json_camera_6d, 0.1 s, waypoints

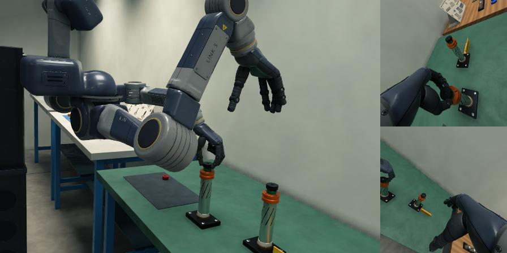R 143 -46 775, -8 98 19, 85 -3 53, 96, tips 15 -12 123, 21 106 124, 4 106 125, -13 107 122, -28 104 102. L 64 128 1154, -9 98 19, -96 -13 26, 27, tips 15 -23 124, 25 -66 126, 7 -66 126, -10 -41 57, -22 -41 52. Base. Camera 549, 8 -98 -19
{"right": {"position": [0.143, -0.046, 0.775], "rotation": [-0.527, -0.203, 0.825, 0.846, -0.030, 0.533], "gripper": 0.096, "thumb": [0.015, -0.012, 0.123], "index": [0.021, 0.106, 0.124], "middle": [0.004, 0.106, 0.125], "ring": [-0.013, 0.107, 0.122], "little": [-0.028, 0.104, 0.102]}, "left": {"position": [0.064, 0.128, 1.154], "rotation": [-0.277, 0.163, -0.947, -0.957, -0.134, 0.257], "gripper": 0.027, "thumb": [0.015, -0.023, 0.124], "index": [0.025, -0.066, 0.126], "middle": [0.007, -0.066, 0.126], "ring": [-0.010, -0.041, 0.057], "little": [-0.022, -0.041, 0.052]}, "base": [0.000, 0.000, 0.000]}

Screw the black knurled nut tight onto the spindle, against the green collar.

{"right": {"position": [0.142, -0.047, 0.774], "rotation": [-0.527, -0.201, 0.826, 0.846, -0.031, 0.532], "gripper": 0.096, "thumb": [0.015, -0.012, 0.123], "index": [0.021, 0.106, 0.124], "middle": [0.004, 0.106, 0.125], "ring": [-0.013, 0.107, 0.122], "little": [-0.028, 0.104, 0.102]}, "left": {"position": [0.062, 0.129, 1.155], "rotation": [-0.801, 0.044, -0.597, -0.592, -0.203, 0.780], "gripper": 0.012, "thumb": [0.017, -0.049, 0.116], "index": [0.022, -0.050, 0.121], "middle": [0.006, -0.051, 0.119], "ring": [-0.011, -0.042, 0.056], "little": [-0.022, -0.042, 0.051]}, "base": [0.000, 0.000, 0.000]}
